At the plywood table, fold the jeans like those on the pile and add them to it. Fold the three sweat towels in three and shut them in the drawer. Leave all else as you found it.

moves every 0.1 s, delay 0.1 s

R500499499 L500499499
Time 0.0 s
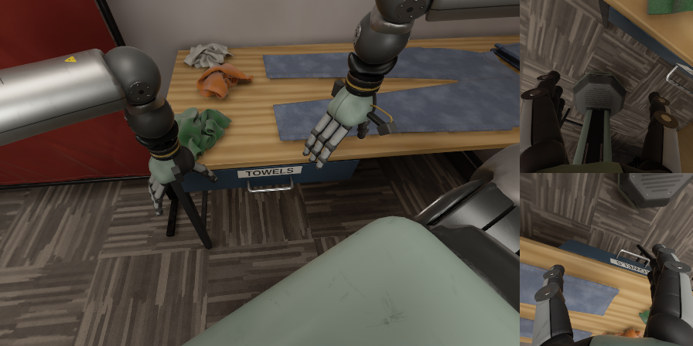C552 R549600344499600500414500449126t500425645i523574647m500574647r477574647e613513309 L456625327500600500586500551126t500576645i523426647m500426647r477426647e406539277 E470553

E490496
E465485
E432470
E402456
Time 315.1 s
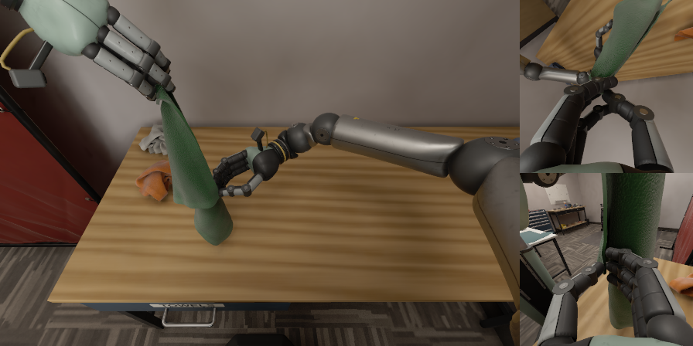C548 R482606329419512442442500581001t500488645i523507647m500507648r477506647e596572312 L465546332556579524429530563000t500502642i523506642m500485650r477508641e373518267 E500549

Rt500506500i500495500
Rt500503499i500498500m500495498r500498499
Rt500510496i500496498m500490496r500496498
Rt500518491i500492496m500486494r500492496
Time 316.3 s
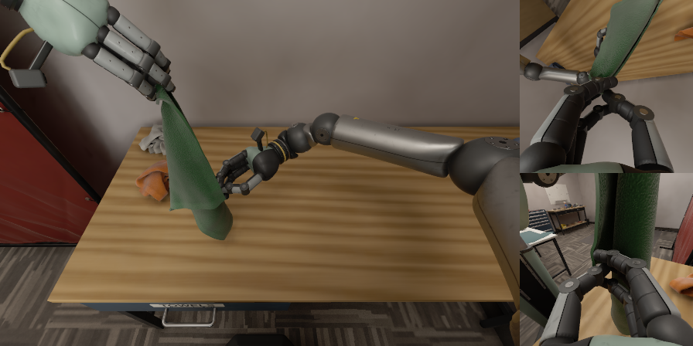C548 R482606329419512442442500581000t500498643i523492642m500508650r477490641e596572312 L465546332556579524429530563000t500502642i523506642m500485650r477508641e373518267 E500549

hold
hold
hold
hold
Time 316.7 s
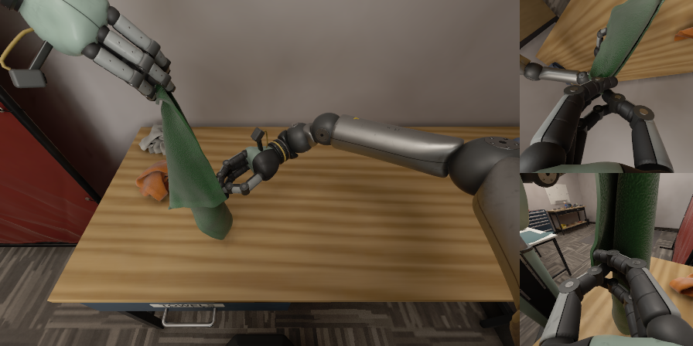C548 R482606329419512442442500581000t500498643i523492642m500508650r477490641e596572312 L465546332556579524429530563000t500502642i523506642m500485650r477508641e373518267 E500549

hold
hold
hold
hold
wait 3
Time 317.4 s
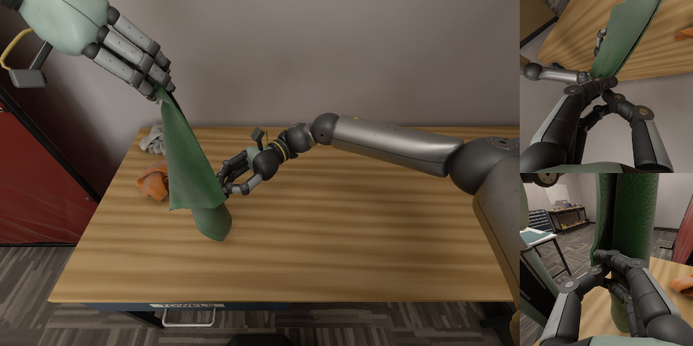C548 R482606329419512442442500581000t500498643i523492642m500508650r477490641e596572312 L465546332556579524429530563000t500502642i523506642m500485650r477508641e373518267 E500549

hold
hold
hold
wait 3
R511497506500503500500t500513492i500502501m500483492r500502501
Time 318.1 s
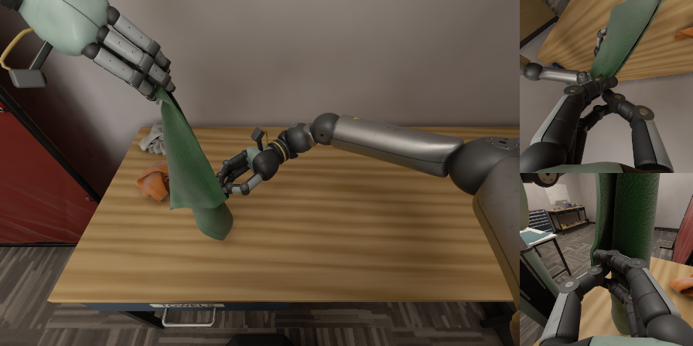C548 R482606329419512442442500581000t500498643i523492642m500508650r477490641e596572312 L465546332556579524429530563000t500502642i523506642m500485650r477508641e373518267 E500549

R521495513500507500500t500500498i500514504m500497496r500515504
R526495515500508500500t500480501i500525504m500509497r500529505
R523495513500507500500t500476502i500529503m500525499r500532504
R514497508t500474502i500528502m500521499
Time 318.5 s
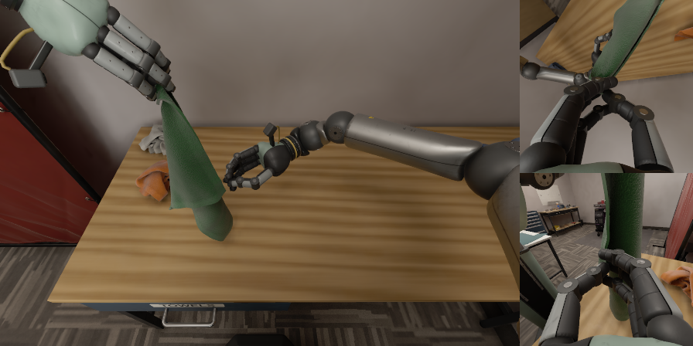C548 R489605334415512449448500586000t500494643i523503645m500509648r477502645e603572308 L465546332556579524429530563000t500502642i523506642m500485650r477508641e373518267 E500549

Rr500518500
R500499499r500510500
hold
hold
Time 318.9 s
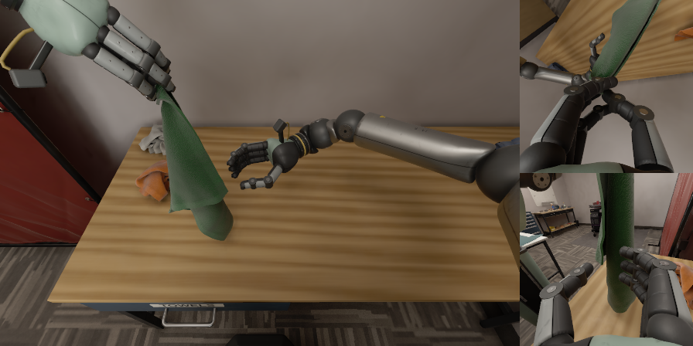C548 R492605337413512452451500587042t500470645i523529647m500530647r477528646e606572307 L465546332556579524429530563000t500502642i523506642m500485650r477508641e373518267 E500549

hold
Rr500501500
hold
hold
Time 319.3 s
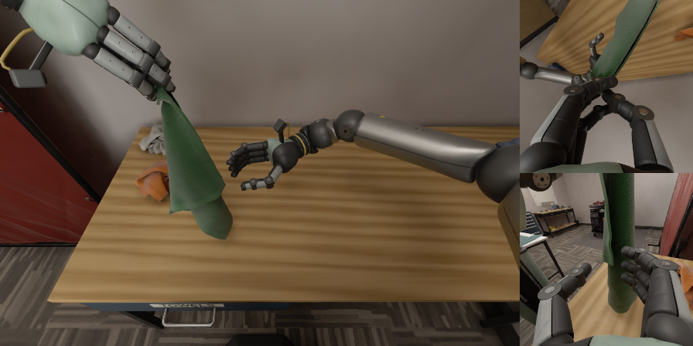C548 R492605337413512452451500587044t500468645i523530647m500530647r477530647e606572307 L465546332556579524429530563000t500502642i523506642m500485650r477508641e373518267 E500549

hold
hold
hold
hold
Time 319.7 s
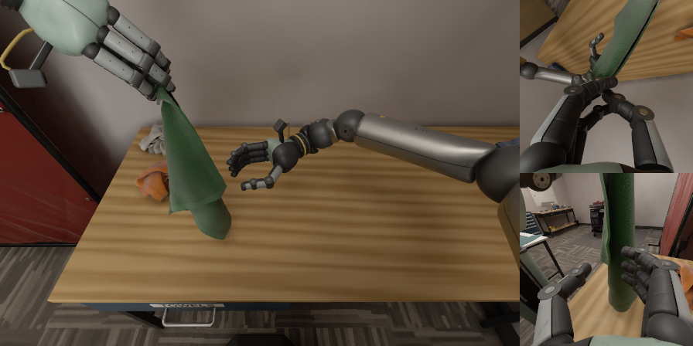C548 R492605337413512452451500587044t500468645i523530647m500530647r477530646e606572307 L465546332556579524429530563000t500502642i523506642m500485650r477508641e373518267 E500549

hold
hold
hold
hold
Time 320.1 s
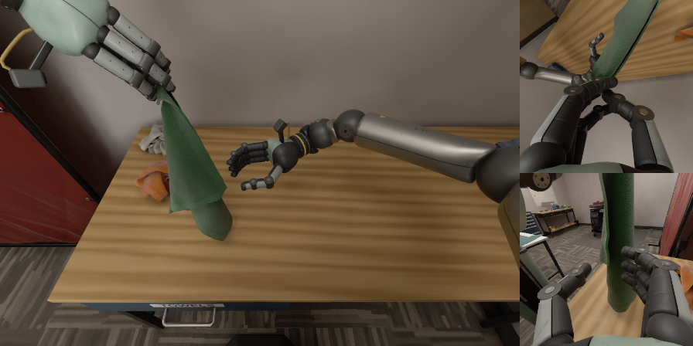C548 R492605337413512452451500587044t500468645i523530647m500530647r477530646e606572307 L465546332556579524429530563000t500502642i523506642m500485650r477508641e373518267 E500549

hold
hold
hold
hold
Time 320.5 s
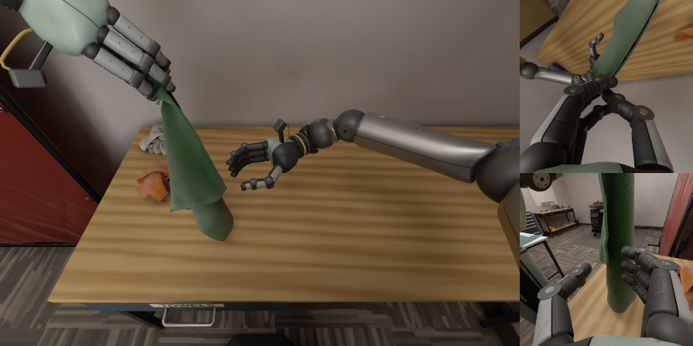C548 R492605337413512452451500587044t500468645i523530647m500530647r477530646e606572307 L465546332556579524429530563000t500502642i523506642m500485650r477508641e373518267 E500549

hold
hold
R498499496
R495500493
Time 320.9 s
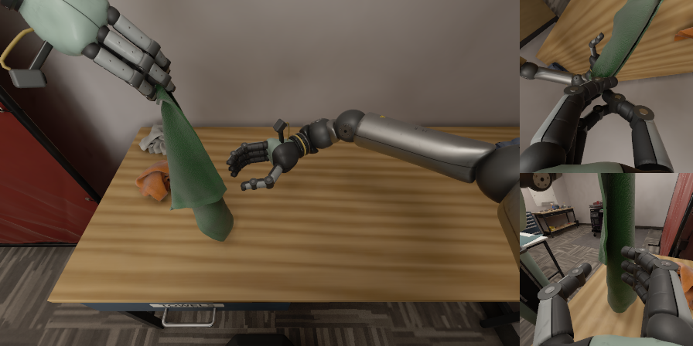C548 R492605337413512452451500587044t500468645i523530647m500530647r477530646e606572307 L465546332556579524429530563000t500502642i523506642m500485650r477508641e373518267 E500549

R491501489
R489501487
R488501486
R489501485
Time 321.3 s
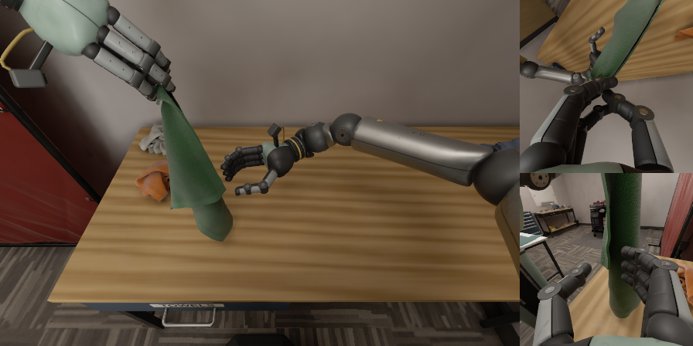C548 R488605333413512452451500587044t500468645i523530647m500530647r477530646e605574307 L465546332556579524429530563000t500502642i523506642m500485650r477508641e373518267 E500549

R490501485
R490501485
R491501486
R493501488
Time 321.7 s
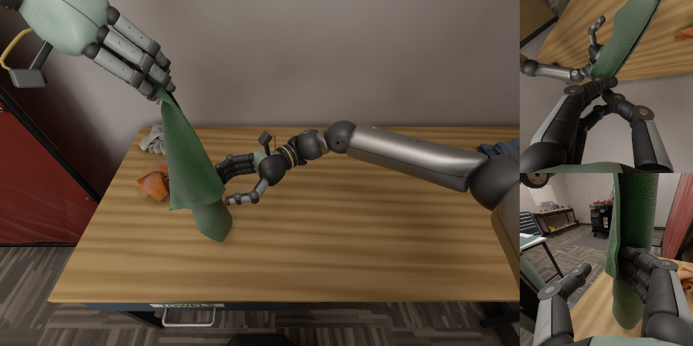C548 R483606327413512452451500587044t500468645i523530647m500530647r477530646e605577306 L465546332556579524429530563000t500502642i523506642m500485650r477508641e373518267 E500549

R495500491
R497500493
Re499499501
hold
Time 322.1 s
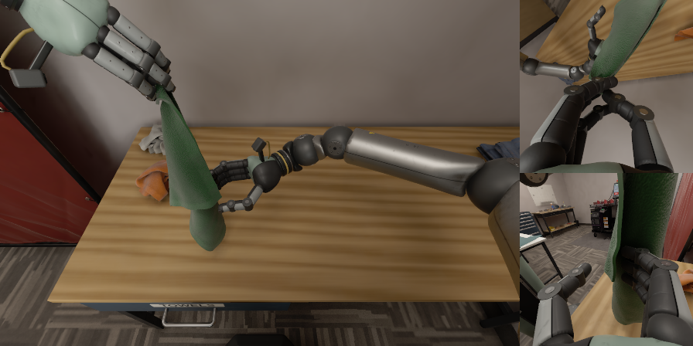C548 R480606323413512452451500587044t500468645i523530647m500530647r477530646e605578306 L465546332556579524429530563000t500502642i523506642m500485650r477508641e373518267 E500549

hold
hold
hold
hold
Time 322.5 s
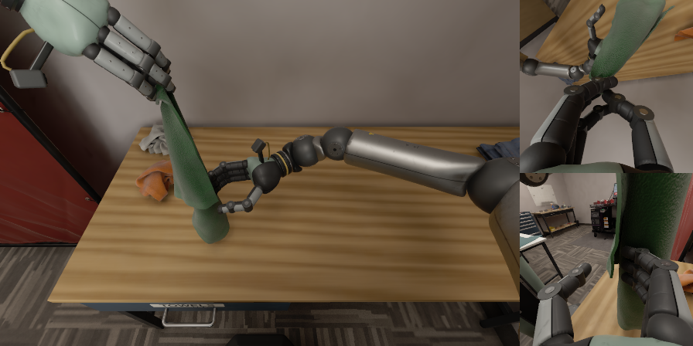C548 R480606323413512452451500587044t500468645i523530647m500530647r477530646e605578306 L465546332556579524429530563000t500502642i523506642m500485650r477508641e373518267 E500549

hold
hold
hold
hold
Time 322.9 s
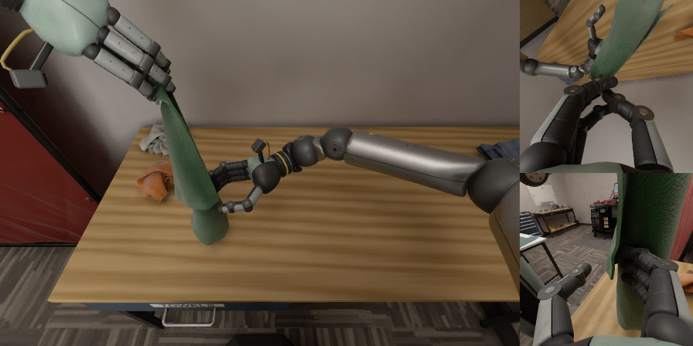C548 R480607323413512452451500587044t500468645i523530647m500530647r477530646e605578306 L465546332556579524429530563000t500502642i523506642m500485650r477508641e373518267 E500549

hold
hold
hold
hold
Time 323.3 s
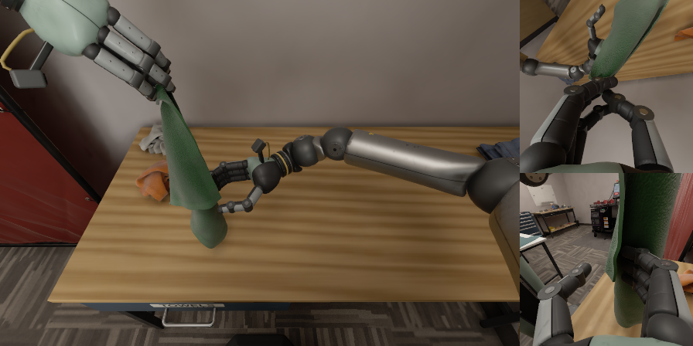C548 R480607323413512452451500587044t500468645i523530647m500530647r477530646e605578306 L465546332556579524429530563000t500502642i523506642m500485650r477508641e373518267 E500549

hold
hold
hold
hold
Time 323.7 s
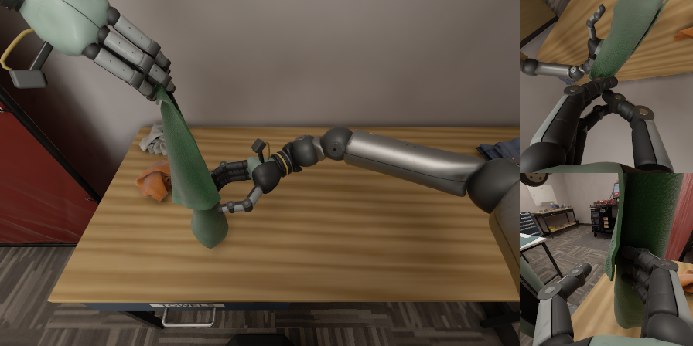C548 R480607323413512452451500587044t500468645i523530647m500530647r477530646e605578306 L465546332556579524429530563000t500502642i523506642m500485650r477508641e373518267 E500549

R500500498500503500500
R499499497500505500500
R499499497500508501500
R499499497500510501500
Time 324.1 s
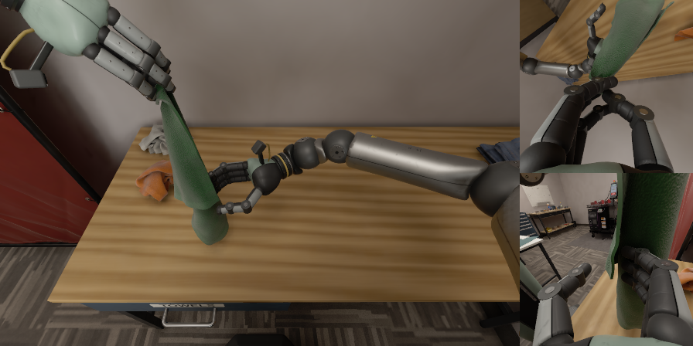C548 R480607322412512455455500589044t500468645i523530647m500530647r477530646e607579304 L465546332556579524429530563000t500502642i523506642m500485650r477508641e373518267 E500549

R499500496500511500500
R499499496500512500500
R498499496500512500500
R498499496500511500500e510506489
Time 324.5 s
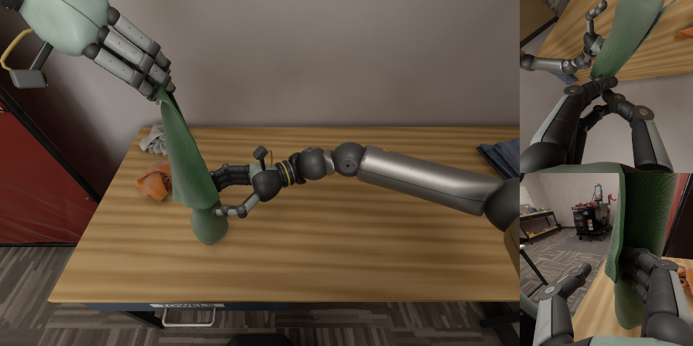C548 R479607322405512470470500595044t500468645i523530647m500530647r477530646e613583299 L465546332556579524429530563000t500502642i523506642m500485650r477508641e373518267 E500549

R498500497500511501500e509504490
R498500497500511501500
R498499496500511500500
R498499497501511500500
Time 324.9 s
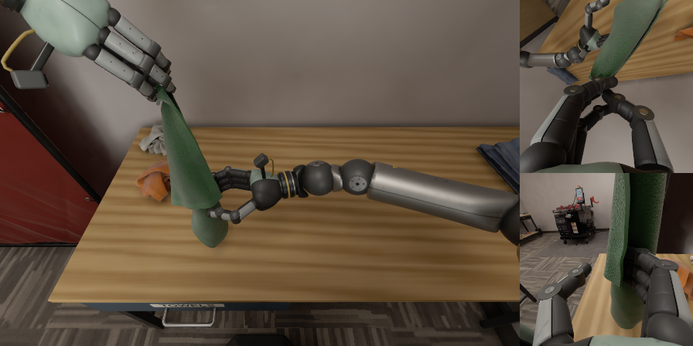C548 R478607321402511487487501599044t500468645i523530647m500530647r477530646e617586294 L465546332556579524429530563000t500502642i523506642m500485650r477508641e373518267 E500549

R498499497501510500500
R498499497500508500500
R499499498500506500500
R499500498500504500500
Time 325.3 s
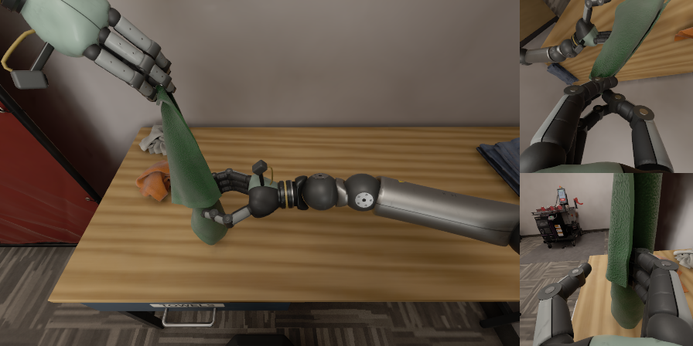C548 R477607321401512501501500600044t500468645i523530647m500530647r477530646e619589290 L465546332556579524429530563000t500502642i523506642m500485650r477508641e373518267 E500549

hold
R500499499500501500500
R501499499
hold
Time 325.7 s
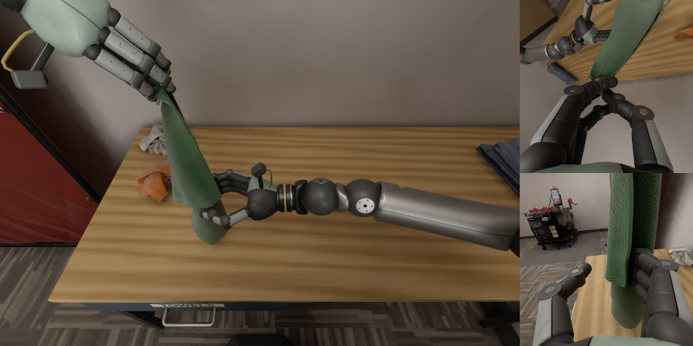C548 R476607321401512505505500600044t500468645i523530647m500530647r477530646e619590289 L465546332556579524429530563000t500502642i523506642m500485650r477508641e373518267 E500549

hold
hold
hold
hold
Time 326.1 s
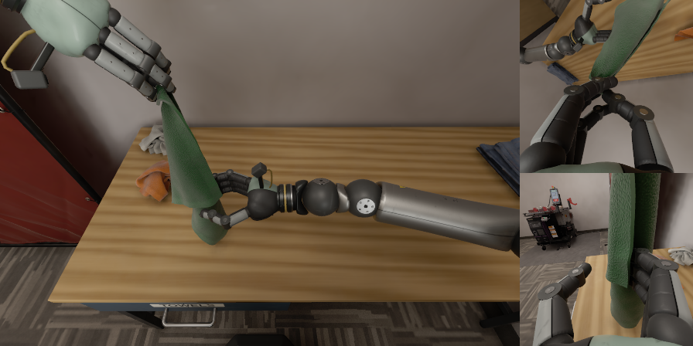C548 R477607321401512506506500600044t500468645i523530647m500530647r477530646e620590289 L465546332556579524429530563000t500502642i523506642m500485650r477508641e373518267 E500549

hold
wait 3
R500499500t500503500i500497500m500497500r500497500
R500498501t500505500i500495500m500495500r500495500
R500498501i500495500m500495500
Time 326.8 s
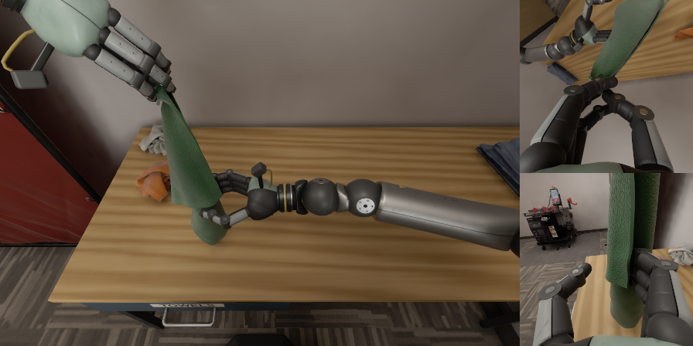C548 R476607321401512505506500600042t500469645i523529647m500529647r477529646e620590289 L465546332556579524429530563000t500502642i523506642m500485650r477508641e373518267 E500549

R501498501t500505500i500495500m500495500r500495500
R501498501t500505500i500495500m500495500r500495500
R501499501t500505500i500495500m500495500r500495500
R500499501t500505500i500495500m500495500r500495500
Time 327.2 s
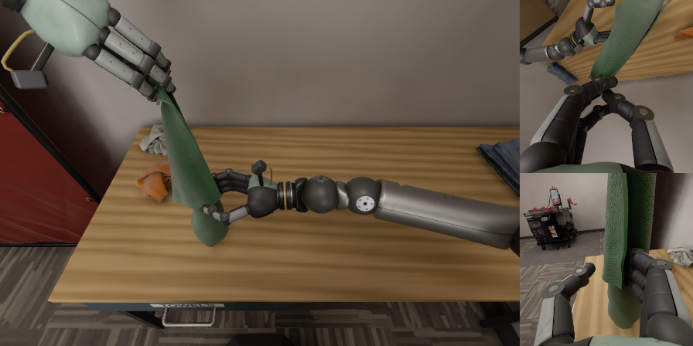C548 R477606322401512505506500600031t500475645i523523647m500523647r477523646e619589290 L465546332556579524429530563000t500502642i523506642m500485650r477508641e373518267 E500549

R500498502t500505500i500495500m500495500r500495500
R501498502t500505500i500495500m500495500r500495500
R501498501t500505500i500495500m500495500r500495500
R501498501t500505500i500495500m500495500r500495500
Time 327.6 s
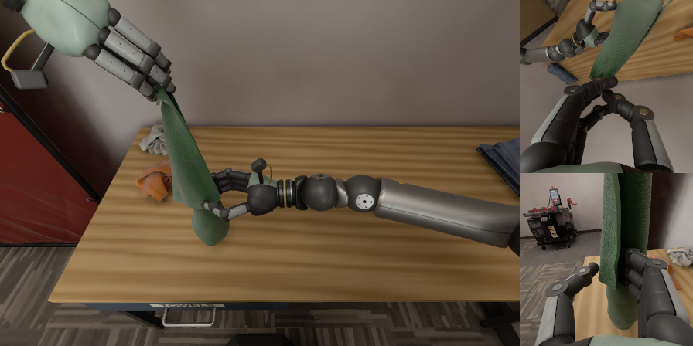C548 R477606323401512505506500600020t500480645i523517647m500517647r477518646e619589290 L465546332556579524429530563000t500502642i523506642m500485650r477508641e373518267 E500549

R500498501t500505500i500495500m500495500r500495500
Rt500505500i500495500m500495500r500495500
Rt500505500i500495500m500495500r500495500
Rt500505500i500495500m500495500r500495500
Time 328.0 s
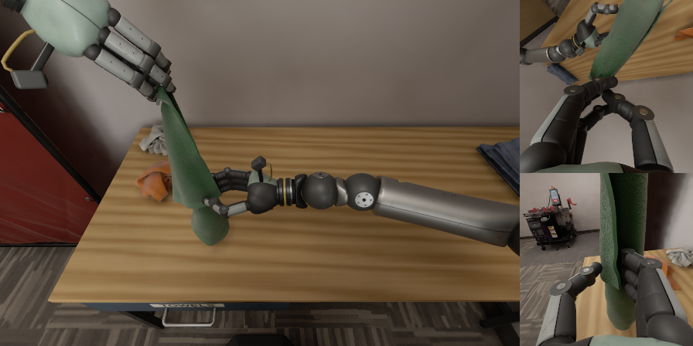C548 R476606324401512505506500600009t500485645i523512647m500512647r477512647e619589290 L465546332556579524429530563000t500502642i523506642m500485650r477508641e373518267 E500549

Rt500505500i500495500m500495500r500495500
Rt500505500i500495500m500494500r500495500
Rt500505500i500494500m500494500r500495500
Rt500506499i500494500m500493499r500495500
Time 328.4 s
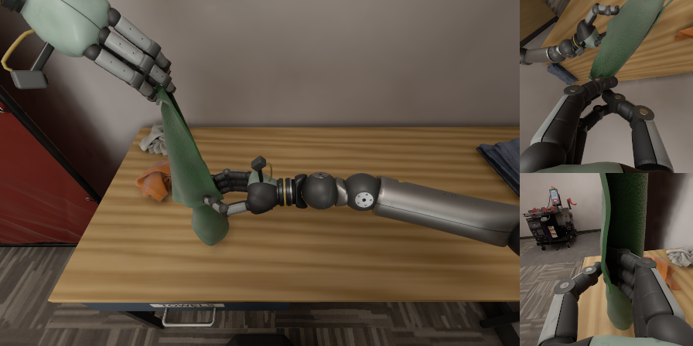C548 R476606324401512506506500600003t500488646i523506647m500509648r477506647e619589290 L465546332556579524429530563000t500502642i523506642m500485650r477508641e373518267 E500549

Rt500502499i500495500m500497499r500495500
Rt500509497i500497499m500493497r500497499
Rt500517492i500494496m500488495r500494497
Rt500524488i500491495m500484493r500491495
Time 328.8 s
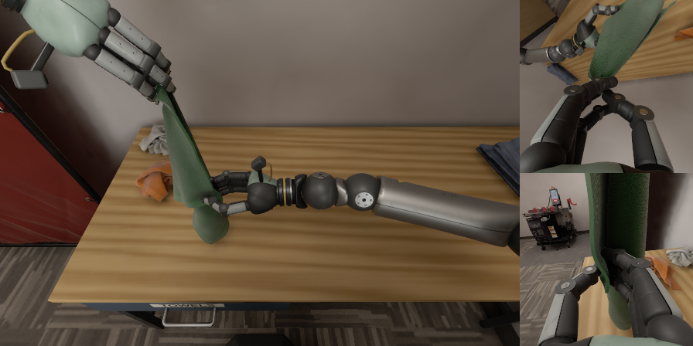C548 R476606324401512506506500600002t500488646i523501647m500508648r477501646e619589290 L465546332556579524429530563000t500502642i523506642m500485650r477508641e373518267 E500549

Rt500525487i500491495m500483493
hold
hold
Rm500481492
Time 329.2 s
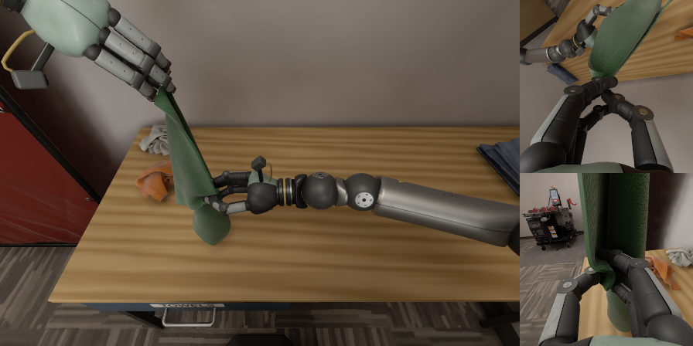C548 R476606324401512506506500600001t500492646i523495643m500511649r477494642e619589290 L465546332556579524429530563000t500501642i523506642m500485650r477508641e373518267 E500549

hold
hold
hold
Lt500488493
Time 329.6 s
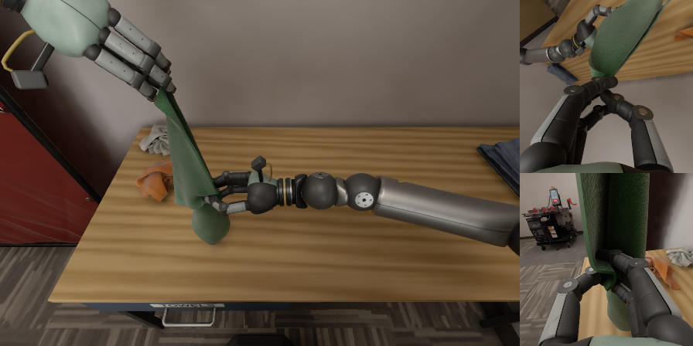C548 R476606324401512506506500600001t500492645i523495643m500511649r477493642e619589290 L465546332556579524429530563000t500500641i523506642m500485650r477508641e373518267 E500549

hold
hold
hold
Li500501500m500524490
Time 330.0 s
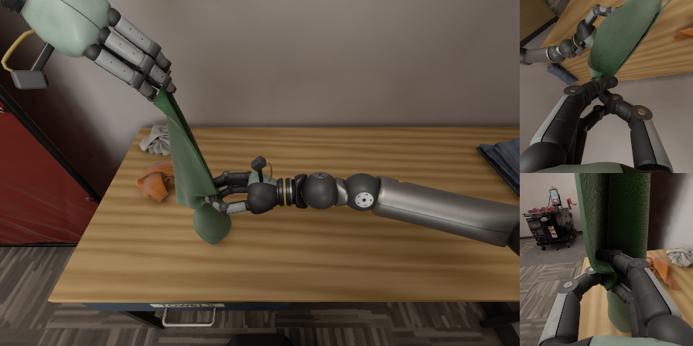C548 R476606324401512506506500600001t500493645i523495643m500511649r477493642e619589290 L465546332556579524429530563000t500498640i523506642m500485650r477508641e373518267 E500549

hold
hold
hold
hold
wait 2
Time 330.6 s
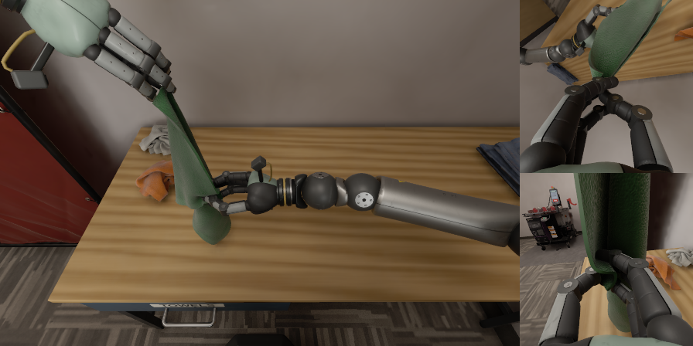C548 R476606324401512506506500600001t500493645i523495643m500511649r477493642e619589290 L465546332556579524429530563000t500498640i523507642m500485651r477508641e373518267 E500549

hold
hold
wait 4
R505497502 L501499500498498499500
R510494505501500498500 L502499502496494498500
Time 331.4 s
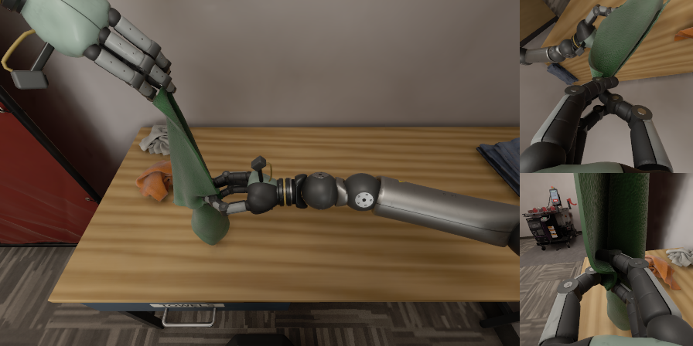C548 R476606324401512506506500600001t500493645i523495643m500511649r477493642e619589290 L465546332556579524429530563000t500498640i523507642m500485651r477508641e373518267 E500549

R516491508502500497500 L503500505495491496500
R519489510502500496500 L503500507494489495500
R520488512502500496500 L503500507493488495500
R520487512502500496500m500479491 L503500507492488495500
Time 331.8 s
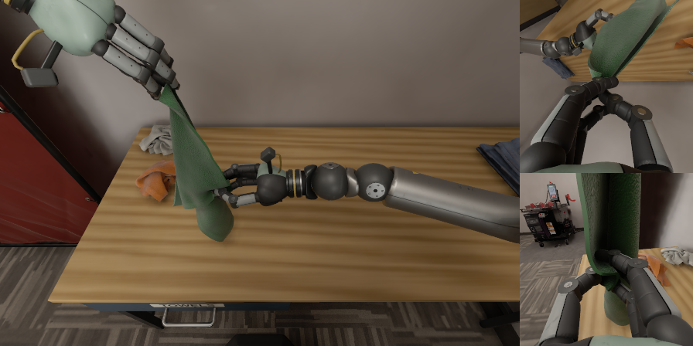C548 R483602328401516506506498600001t500493645i523493642m500512649r477493642e623584289 L465546335557578525424539552000t500497640i523507642m500485651r477508641e374519269 E500549

R521488512502500496500 L503501507492488495500
R520488512503500496500i500499500 L503501507493487495500e503499503
R520487512503500495500e508482498 L503500507493487495500
R520487511502500495500e508482497 L503500506493488495500r500501500
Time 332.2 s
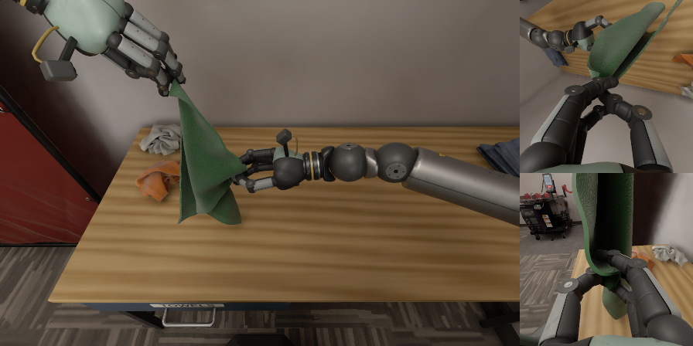C548 R491597333403521507506494600001t500494645i523492642m500512649r477493642e627577287 L467547339558577527419550531000t500497640i523507642m500486651r477508641e374519270 E500549

R519488510502501495500r500499500e507483497 L502501507492488495500
R518488510502502495500 L502500507492488495500
R517487509502502495500 L503500507493488495500
R517487509502502495500 L503500507493488494500
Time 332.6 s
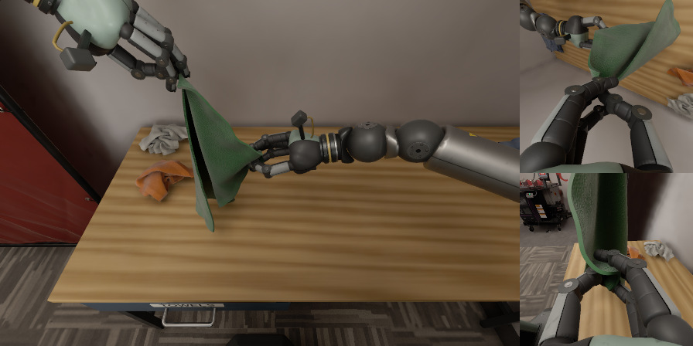C548 R500592339405529509507490599001t500494645i523492642m500513649r477493642e631569285 L468547342558576528419558509000t500497640i523507642m500486651r477509641e375519272 E500549

R517487509503502494500m500478491 L503500507492488494500
R517487509503502494500 L502501507492488495500
R516487509502502494500 L502501507493488495500
R516486509502502494500 L503500507493488494500
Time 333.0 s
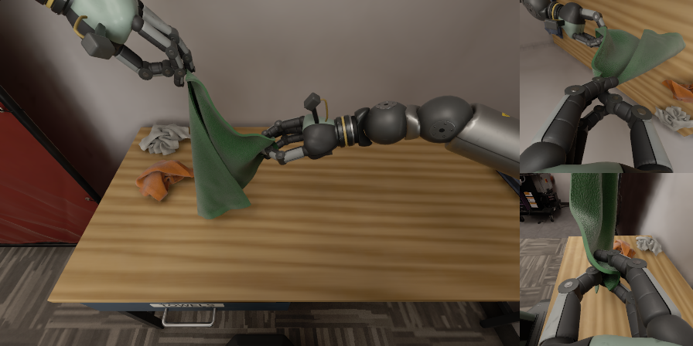C548 R507587343408536514509486599000t500494645i523492642m500513650r477493642e633564283 L469548346559575530425565487000t500497640i523507642m500486651r477509641e376520274 E500549

R515485509502502495500 L503500507492488494500
R514485508502502495500 L502501507492488494500
R513486508503502494500 L502501507493489494500
R512486509503502494500 L502500507493489494500
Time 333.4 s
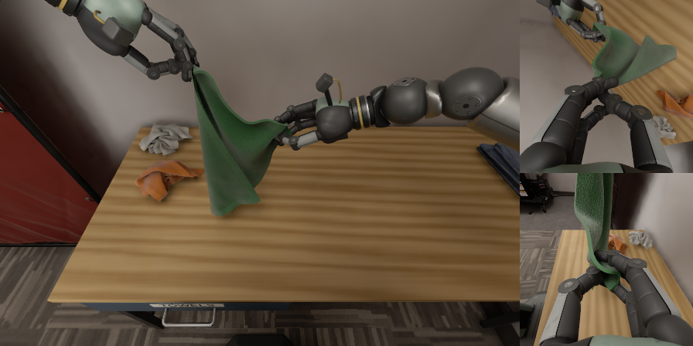C548 R514581348411543518511482598000t500495645i523492642m500513650r477493642e634559282 L470548350560573532435568466000t500497640i523507642m500486651r477509641e376521276 E500549

R511485509503502494500 L502500507492489494500e503499504
R511484508502502494500 L503500507492489494500
R511484508502503495500 L503500507492488494500
R510484508503502495500 L503500506492488494500
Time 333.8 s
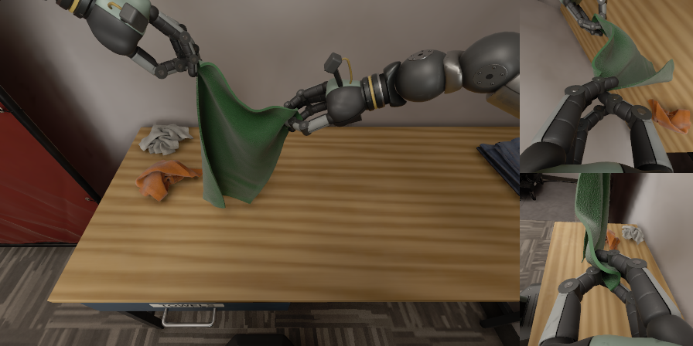C548 R520575352416550522512477597000t500495644i523492642m500513650r477493642e634554283 L471549354561572533449568448000t500497640i523507642m500486651r477509641e377522278 E500549

R509484508503502494500 L502501506492489494500
R508484509502502494500e495484506 L502501507493489494500
R507484508502502495500 L502500507492489493500
R507484508503502495500 L502500507492489493500
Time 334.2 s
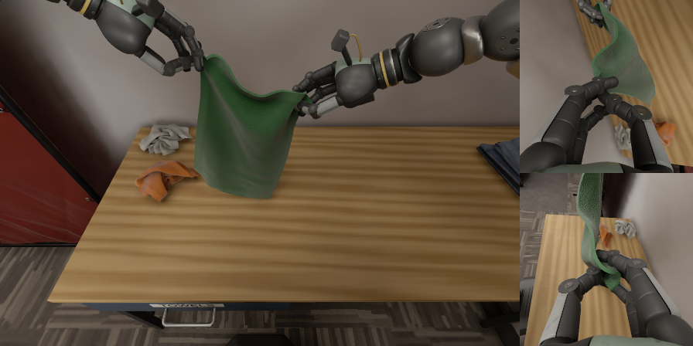C548 R524568356421556527513473595000t500495644i523492642m500513650r477493642e632548284 L472549357561570536465565432000t500497640i523507642m500486651r477509641e378523280 E500549

R507484508503502495500 L502500507492489493500
R506484508503503495500 L502501507492489494500
R505484508503503495500 L502501507492489494500
R505484508502502495500 L503500506492489493500
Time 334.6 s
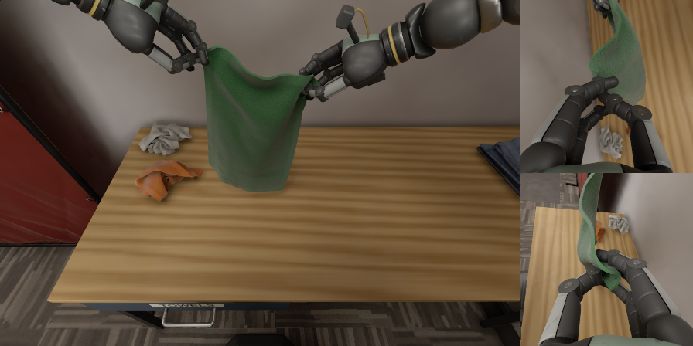C548 R527561361427560532514468594000t500495644i523492642m500513650r477493642e630542286 L473550361562569537485558420000t500497640i523507642m500486651r477509641e379525282 E500549

R505484508502502495500 L503500506492489493500
R505485508503502495500 L502500507492490493500
R504486507503502496500 L502500506493491494500
R503488505502502497500 L502500504494492495500e503499503
